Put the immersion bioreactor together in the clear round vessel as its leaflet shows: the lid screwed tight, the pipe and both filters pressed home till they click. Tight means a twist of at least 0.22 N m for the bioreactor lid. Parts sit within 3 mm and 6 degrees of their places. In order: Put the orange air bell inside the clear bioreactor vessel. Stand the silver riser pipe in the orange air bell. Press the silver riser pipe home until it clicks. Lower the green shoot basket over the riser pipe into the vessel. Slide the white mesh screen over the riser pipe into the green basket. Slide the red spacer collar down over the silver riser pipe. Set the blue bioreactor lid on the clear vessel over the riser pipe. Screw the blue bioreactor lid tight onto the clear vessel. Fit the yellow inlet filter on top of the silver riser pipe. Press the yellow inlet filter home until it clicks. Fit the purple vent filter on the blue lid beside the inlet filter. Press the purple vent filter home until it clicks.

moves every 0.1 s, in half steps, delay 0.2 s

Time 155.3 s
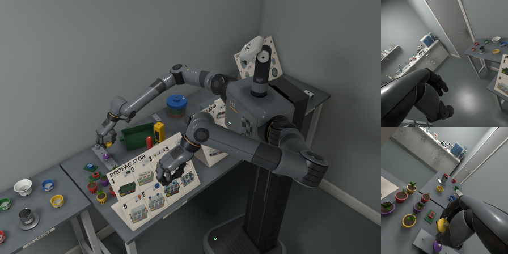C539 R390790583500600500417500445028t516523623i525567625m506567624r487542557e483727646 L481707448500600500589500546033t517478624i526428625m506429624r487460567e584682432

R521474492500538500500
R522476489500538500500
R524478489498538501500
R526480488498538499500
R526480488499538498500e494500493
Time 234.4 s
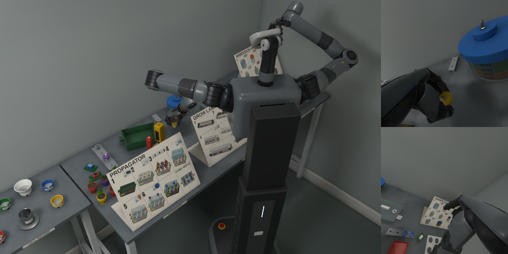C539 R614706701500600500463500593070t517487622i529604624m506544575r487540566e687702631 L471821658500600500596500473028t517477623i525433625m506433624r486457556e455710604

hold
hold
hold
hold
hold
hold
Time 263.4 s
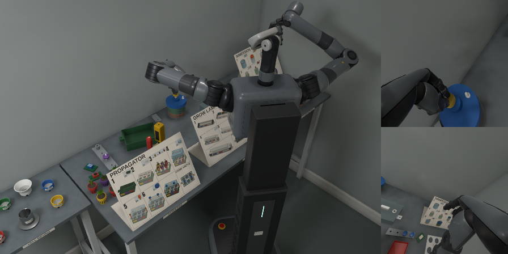C539 R614706701500600500463500593070t517487622i529604624m506544575r487540566e687702631 L474792700500600500534500406000t514460622i524444625m506450623r486457556e456699604

L498482499t500506500i500495499m500493500r500500501
L501478498t501507501i501494500m500491501r500501505
L501478498t502506501i500495500m500492501r500503506
R503500500 L502486501i500498500m500495501r500502507
Lr500501505
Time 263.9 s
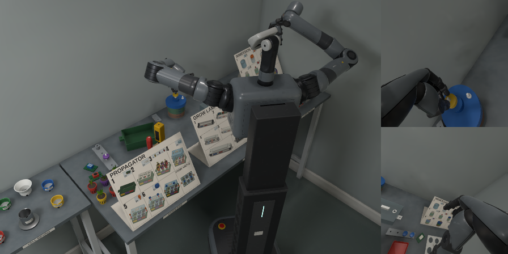C539 R614706701500600500463500593070t517487622i529604624m506544575r487540566e687702631 L473789700500600500534500406008t514465623i525439625m506443623r486457557e456698602

Lt501501500m500499500r500500504
Lr500500503
hold
hold
hold
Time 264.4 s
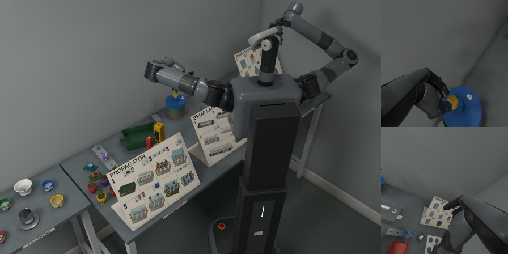C539 R614706701500600500463500593070t517487622i529604624m506544575r487540566e687702631 L473787700500600500535500406015t517469623i525437625m506438624r487460566e456697602

hold
hold
hold
hold
hold
R498500499 L498498499
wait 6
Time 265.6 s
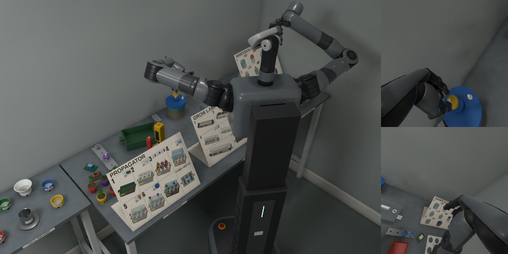C539 R614706701500600500463500593070t517487622i529604624m506544575r487540566e687702631 L473787700500600500535500406015t517469623i525437625m506437624r487459567e456697602

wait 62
L500490500
R500502500500498500500 L501480498
R500522500500488500500 L508468496500502500500
R500544500500478500500 L518460493500504500500
R503556500500474500500 L523448493500504500500
R503560500500474500500 L530438490500506500500
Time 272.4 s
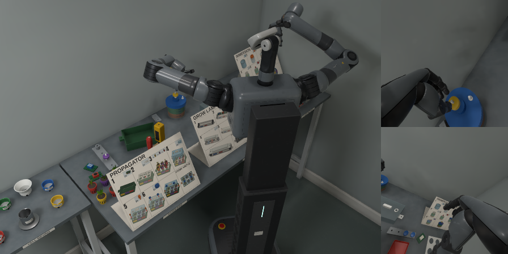C539 R614709701500600500457500590070t517487622i529604624m506544575r487540566e688703631 L474782699500600500534500406015t517469623i525437625m506437624r487459567e456696600

R503560500500478500500 L535428487500506500500
R500556500502484501500 L540418488500508500500e500470480
R500534500 L541412486498508499500
R500512500500498500500 L541408483498508499500
L541410483498508499500
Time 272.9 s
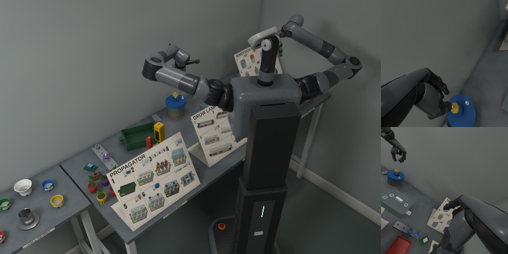C539 R614725701500600500440500580070t517487622i529604624m506544575r487540566e692709626 L484762697499600501528501404015t517469623i525437625m506437624r487459567e455690595

L539408485500508500500
L541408486499508502500
L542408485499508502500
L544410486498508499500
L542410485498508499500
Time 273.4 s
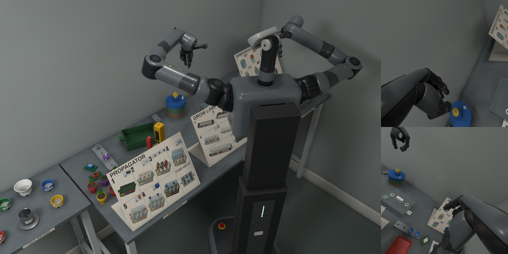C539 R614725701500600500440500580070t517487622i529604624m506544575r487540566e692709625 L495737692499600500520500402015t517469623i525437625m506437624r487459567e456684591

L541412486500508500500e512474504
L541412486500506500500
L535420487500504500500
L530434490500504500500
L518462493
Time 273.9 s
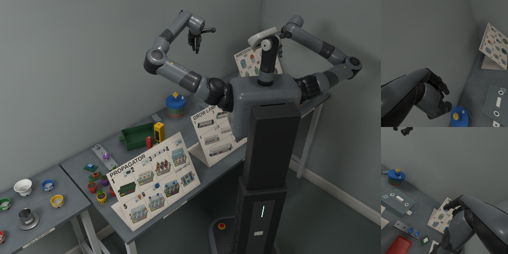C539 R614725701500600500440500580070t517487622i529604624m506544575r487540566e692709626 L506712688499600500514500401015t517469623i525437625m506437624r487459567e458678592

hold
hold
hold
hold
L502500501
